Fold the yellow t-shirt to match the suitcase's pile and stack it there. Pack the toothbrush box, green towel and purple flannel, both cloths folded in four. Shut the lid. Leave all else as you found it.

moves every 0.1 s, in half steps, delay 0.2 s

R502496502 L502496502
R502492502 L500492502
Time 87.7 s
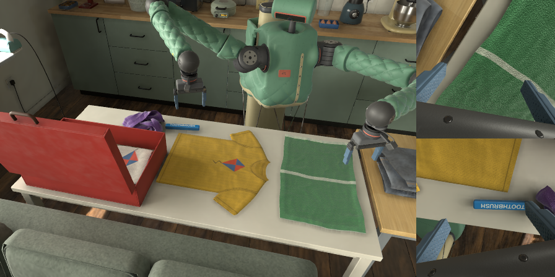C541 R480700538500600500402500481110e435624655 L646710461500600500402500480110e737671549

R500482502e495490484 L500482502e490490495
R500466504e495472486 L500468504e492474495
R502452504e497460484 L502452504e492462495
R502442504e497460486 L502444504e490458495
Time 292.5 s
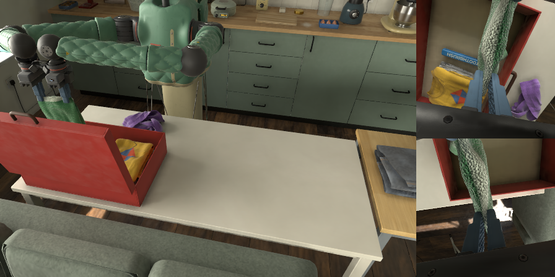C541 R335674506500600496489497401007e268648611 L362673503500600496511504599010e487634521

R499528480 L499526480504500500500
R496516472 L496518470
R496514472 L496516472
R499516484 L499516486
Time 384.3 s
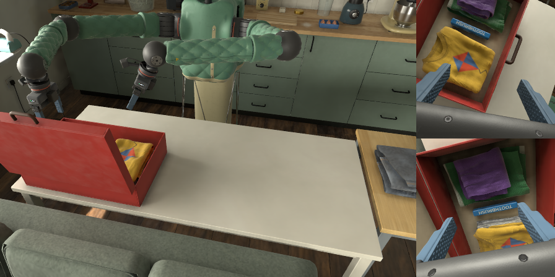C541 R353679482501600500519500598090e334635608 L428667497450587501502500600099e576624536

R505492520500490502500 L517488485502500508500
R508490530500482500500 L524484474505498514500
R508488540500476500500 L532482466505498518496
R511488545500472500500 L537476458505498522500e530546494
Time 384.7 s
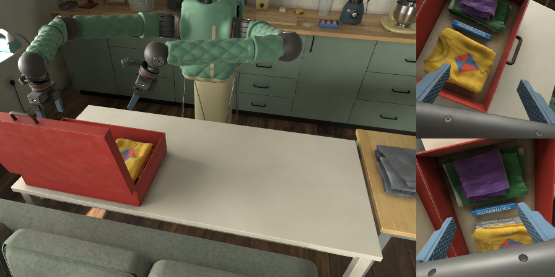C541 R353679484500600500516500599090e333634610 L429666495448585502502500600099e578625536

R511488553500468500503 L541474451505498524494e530552494
R511488555500464500500 L541474449506500526500e528558494
R509488556500464500500 L539478450508500526500e522562495
R509488554502464500500 L539476450508498528500
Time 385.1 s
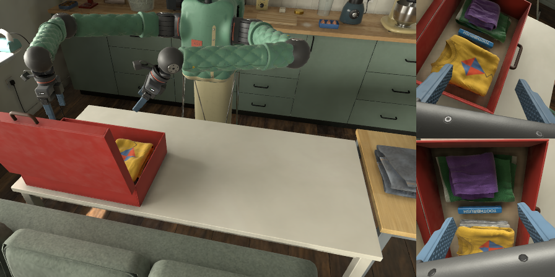C541 R355677493500600500496500600090e328635617 L436662486436577504501496600093e587632536

R511490551502466500500 L535476454506498526495
R511492551500466500500 L535478452506498526500
R511494551500466500500 L531478454506498526500
R511496549502466500503 L529480454505498524500
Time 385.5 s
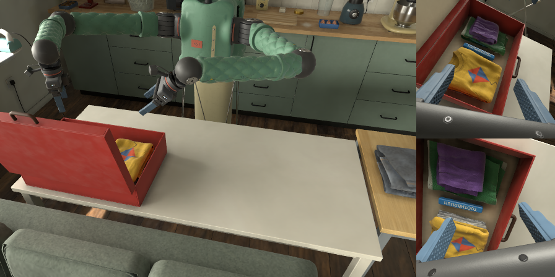C541 R357676504499600500470500595093e322636626 L444657475423563507502491600088e594643536

R511496549502466500500 L529478454505500524496e490550495
R511496549500466500500e489504521 L527480454505500522500e482544495
R509496550500466500504 L527482454505498522500e482542493
R509496548502466500500 L525480456505498522500
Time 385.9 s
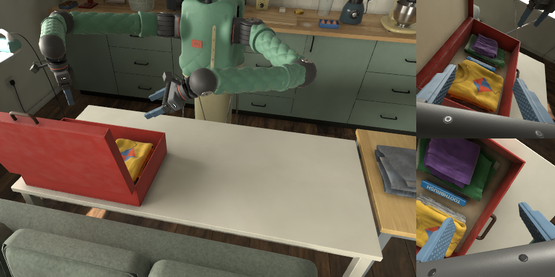C541 R359675514499600500447499585093e318638634 L450653465413548509503487599084e597653535

R509496548502466498500 L525482456505498520497
R511496547500464498500 L523482456505498520500
R511498547500464500500 L521484457505498522500
R511498547500464500500 L521482457505500522500
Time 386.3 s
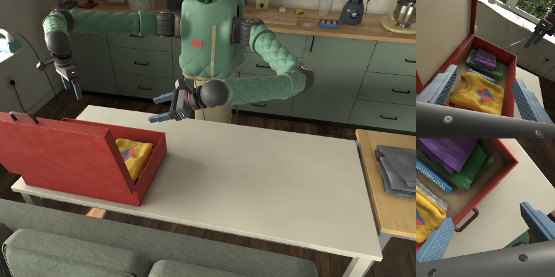C541 R360675524499600500427499569097e315638642 L455650455407534510504484599081e596661535

R509498546502466500503 L519484459505500520496
R509498544502466500500 L518484461505498520500
R511500543500468500500 L518484461505498522500e445548491
R510498539500470500500e495504514 L514486465505498520500e437552490
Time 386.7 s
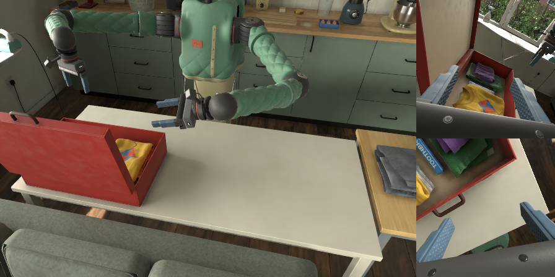C541 R361676534500600500412500547097e312641649 L459647445403520510507481598077e592668534

R508498534500474500500e497500510 L510490469505498516500e439546494
R506498526500480500500 L509490477503498512500e447528493
R505498520500486500500 L507494486501500510500
R505496510500492500500 L506492494500500506500
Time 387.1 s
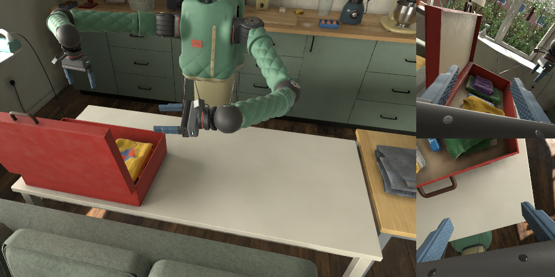C541 R363676542500600500404500526100e310642655 L462645437401506510508478597077e584677533

L504494500
hold
hold
R502498504
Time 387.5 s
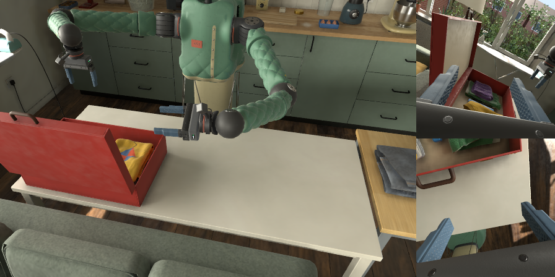C541 R363676544500600500402500519100e309642657 L462644435400502510509477597077e582679533

R502498506 B502500500
R503496510 B504500500
R505496512 B505500500
R507496514 B507500500
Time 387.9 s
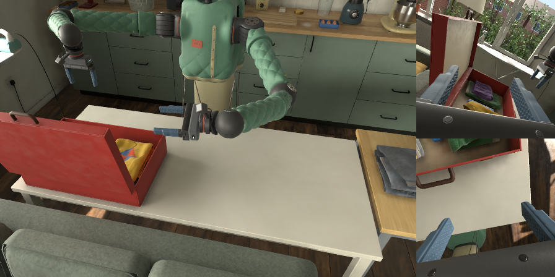C541 R363676544500600500402500520100e309642657 L462644434400502510509478597077e581679533

R507496520 B509500500
R507496522 B510500500
R508496526 B512500500
R508496528 B513500500
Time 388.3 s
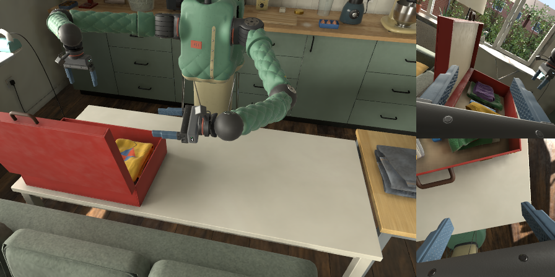C541 R363676544500600500402500520100e308643656 L461644431400502510509477597077e581679530

R508496530 B514500500
R508496532 B515500500
R510496533 B516500500
R508498534 B516500500
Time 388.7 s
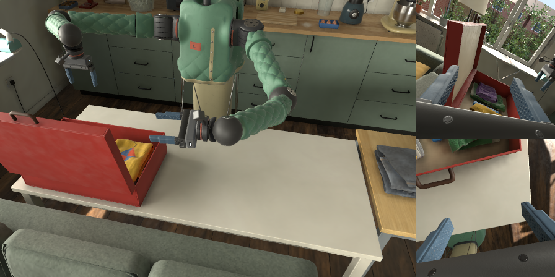C541 R363676544500600500402500520100e306644655 L460644426400502510509477597077e580679525

R510498533 B517500500
R510496533 B517500500
R510496535 B517500500
R508496534 B516500500
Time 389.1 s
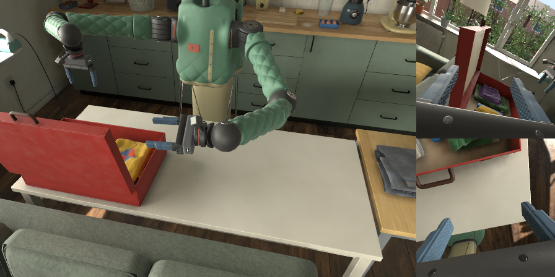C541 R363676544500600500402500520100e303645654 L459644419400502510509477597077e578679518

R508494534e499498512 B516500500
R508496530 B515500500
R508496530 B514500500
R508496528 B513500500
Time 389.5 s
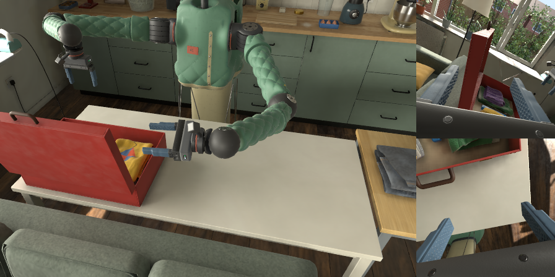C541 R363676544500600500402500520100e301646652 L457644412400502510509477597077e577679511

R507496524 B512500500
R507498520 B510500500
R507496520 B509500500
R505496518 B507500500
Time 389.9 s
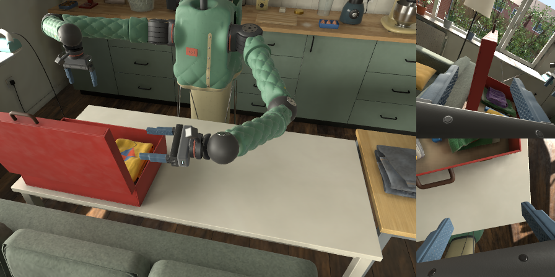C541 R363676544500600500402500520100e300647651 L456644407400502510509477597077e576679506

R505496512 B505500500
R504496508 B503500500
hold
hold
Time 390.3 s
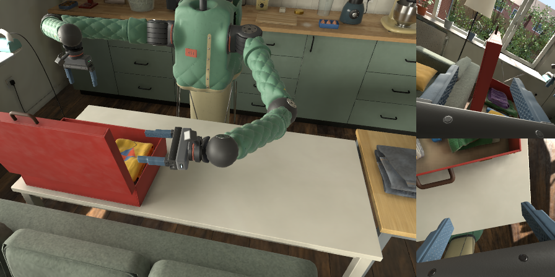C541 R363676544500600500402500520100e299647650 L456644404400502510509477597077e575679503

hold
L496496506500500500497
L489494509500500500496
L479492511
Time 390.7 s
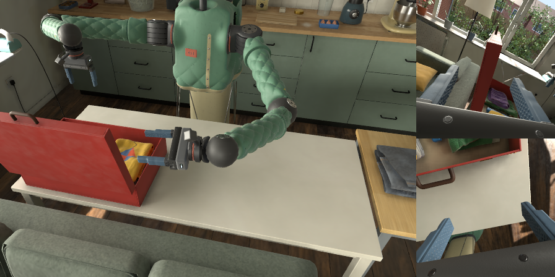C541 R363676544500600500402500520100e299647650 L456644404400502510509477597077e575679502

L471490514
L463490516498500500500
L459490519498500500494
L457492517e462492494
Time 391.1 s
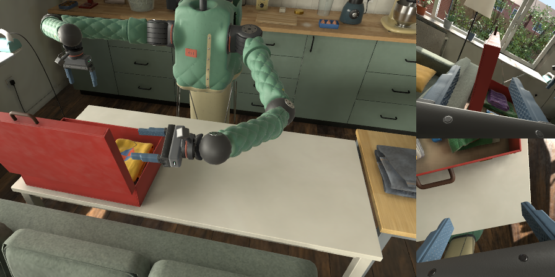C541 R363676544500600500402500520100e299647650 L450643406400502510509478597073e573680502

L457494513500500500495
L457494511500502500500
L454498509500504500493
L454498507498504502500
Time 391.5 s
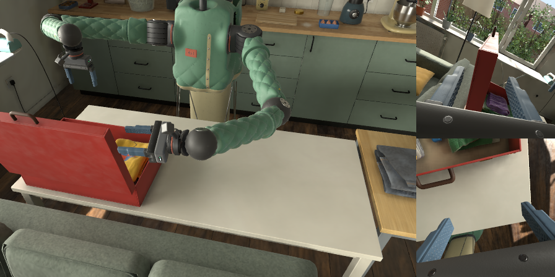C541 R363676544500600500402500520100e299647650 L441642409401502510509478597062e569678501

L455498511498504502493
L469494524492506502500
L486488537486506505500e482504499
L503486544482504505500
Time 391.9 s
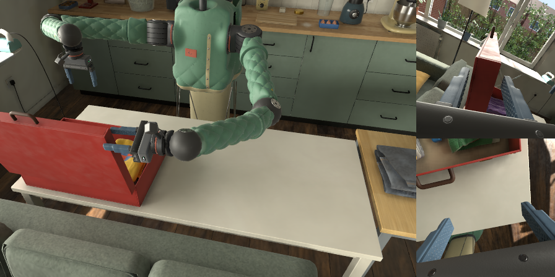C541 R363677544500600500402500520100e299647650 L430643411401501513513479597048e559678501

L509486550482504503500
L511488551482504503500
L511490551482504505497
L511494551482504505497
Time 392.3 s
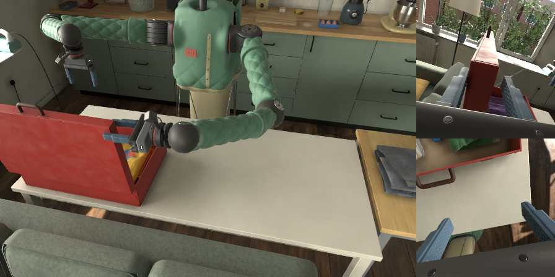C541 R363676544500600500402500520100e299647649 L430641420401501516516492598048e563681501

L511496551480504505500e514520505
L513496545482502503500
L512496539484502503500
L510498529488502503500
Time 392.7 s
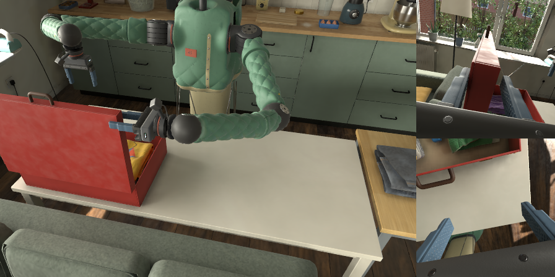C541 R363676544500600500402500520100e299647650 L432640430402500518518506598045e569686503

L507496522492502502500
L505496512
hold
hold
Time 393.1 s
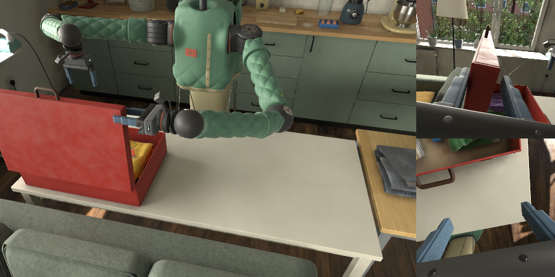C541 R363676544500600500402500520100e299647650 L433640435402500519519514597045e573688504

L505498510496500500500
L505500520492500500500
L508500530488500503500
L510502539486500505500e510518505
L511504547482500505500
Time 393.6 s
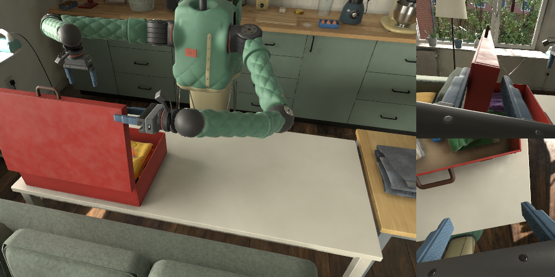C541 R363676544500600500402500520100e299647650 L433640437402500519519516597045e575689504

L513506553478500503500
L513510555476502503500
L513510553476502503503e513526509
L511514553478504503500e513528511
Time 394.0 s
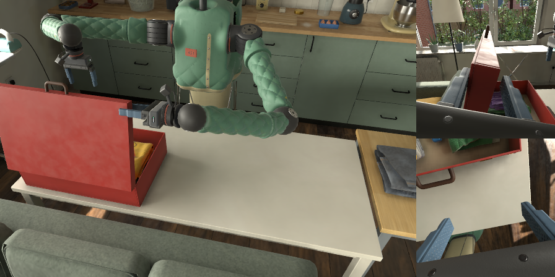C541 R363676544500600500402500520100e299647650 L435642446402500519518529594045e580694506

L513516553478504503500e511530511
L513518551478504503500e509530511
L513520551476504503500e511530513
L511522551476504503500e509528511
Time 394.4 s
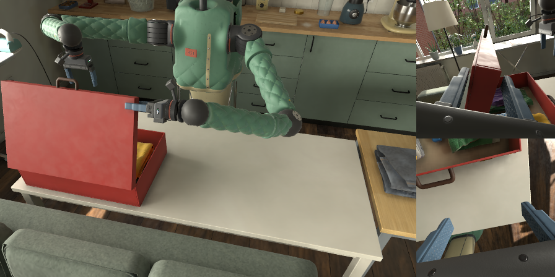C541 R363676544500600500402500520100e299647650 L437645457402501521519545587048e586699509

L511526549478506501503e509526511
L511528547478506501500e509526511
L511528547476506501500
L511532547476506499500
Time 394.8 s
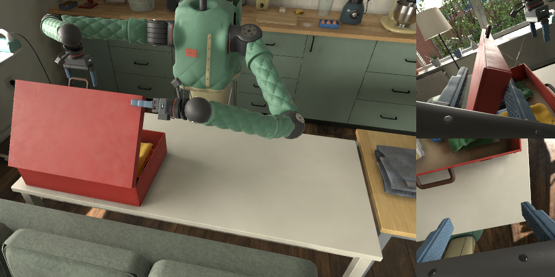C541 R363676544500600500402500520100e299647649 L439651468403503523521559578051e590704512

L511532545476506499504
L511534543478506497500
L511536541476508497503e509514509
L510536539476508497500
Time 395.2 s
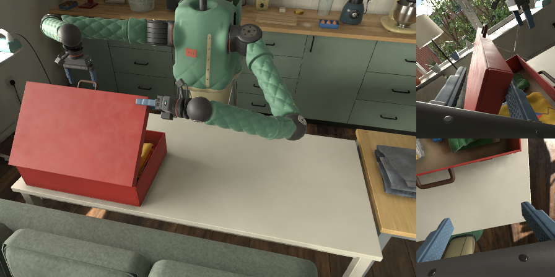C541 R363676544500600500402500520100e299647649 L441658477404508526524572566055e594709515

L508540540476506495503
L508540536478506495500
L508538532478506495503
L508540532476506493500
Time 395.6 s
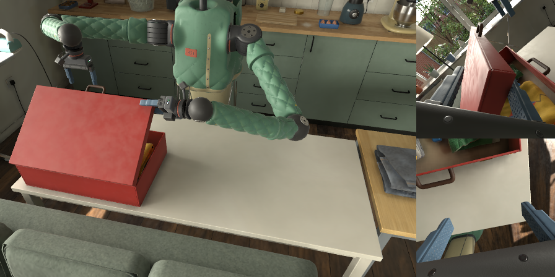C541 R363676544500600500402500520100e299647649 L442667486405515529529581551062e598711518

L506542530475506491500e508496502
L506542528477508491500
L506542526477506491505
L503542524477506491500
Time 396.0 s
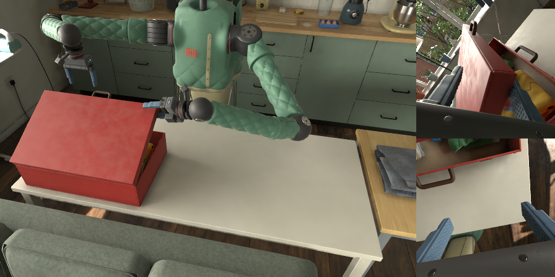C541 R363676544500600500402500520100e299647649 L443676492408525529534587535065e601712520

L503542522477504489503
L503544522477504489500
L503542520479504489500e502494498
L503538516481504491500e502494498
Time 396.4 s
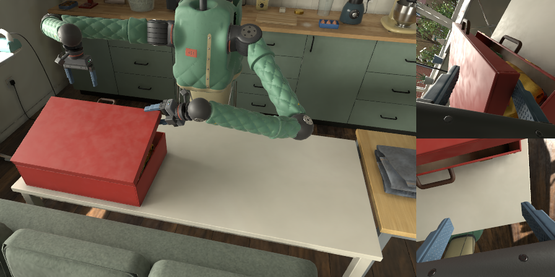C541 R363676544500600500402500520100e299647649 L444686497411536528542589518074e603712520

L503534512484502493500e500494498
L503526510486502495500e498500500
L502516508490502497503
L502506504
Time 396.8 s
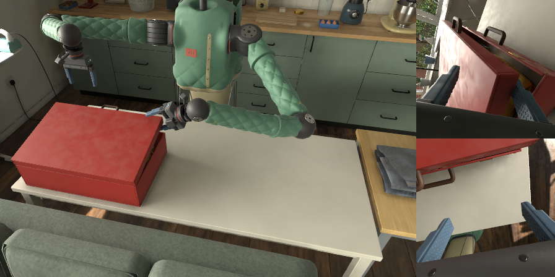C541 R363676544500600500402500520100e299647649 L444695500414546524548588504074e605710521

hold
L504496502
hold
L502496502
hold
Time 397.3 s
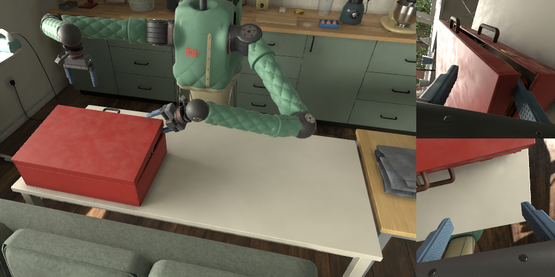C541 R363676544500600500402500520100e299647649 L444698500415548523549587500077e606710521

hold
L502498504496498498500
L502502504494498496500
L504504504494500494500
L504506504494500494500
L504506502494500494500
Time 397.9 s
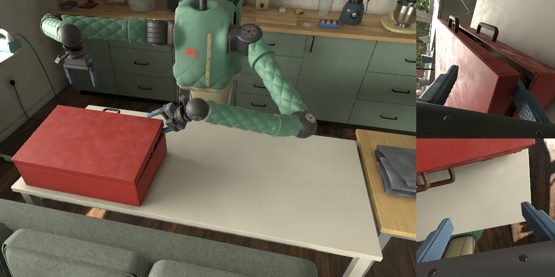C541 R363676544500600500402500520100e299647649 L444698501416550521551586498077e606709521

L506508502494500494500
L506506502494502494500
L506506502
L506504502496500496500
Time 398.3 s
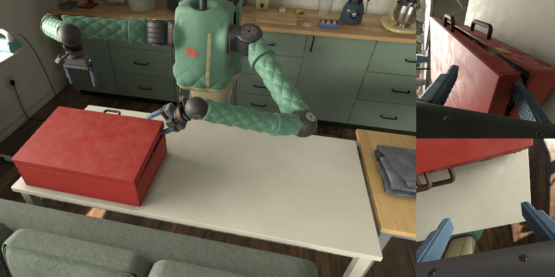C541 R363676544500600500402500520100e299647649 L444700501418554519554584495077e606708520

L506506502496500496500
L506502504496500498500
L506502504496500500500
L506500504496500500500
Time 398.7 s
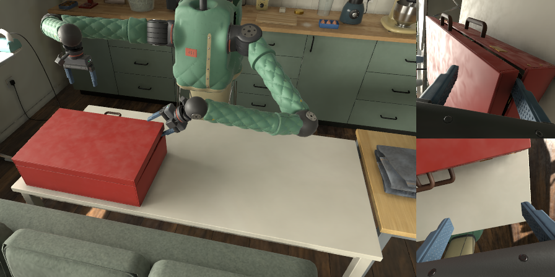C541 R363676544500600500402500520100e299647649 L445702501420557518557582492077e606707520

L504500502
L504502502498500500500
L506502502
L506504502498500500503
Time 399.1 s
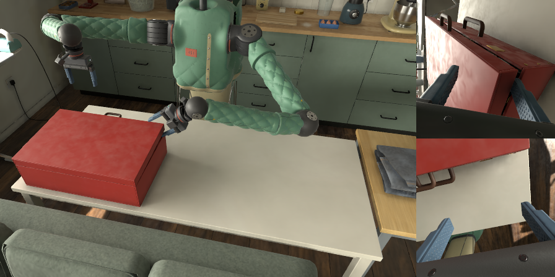C541 R363676544500600500402500520100e299647649 L446703501420557516556582490076e607707520

L508504500500500500503
L508506500500500498500
L510506499
L510508499
